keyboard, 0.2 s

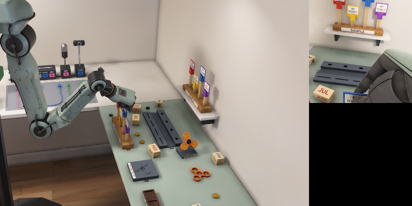R -78 975 1647, -3 88 48, 100 0 7, 0, tips 19 45 148, 22 67 150, 8 54 76, -14 51 68. Base. Camera 1945, 3 50 87, 100 -6 0

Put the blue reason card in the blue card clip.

> z4 thumb 0 -1 0 index 0 3 -1 middle 0 0 4 ring 0 -3 8
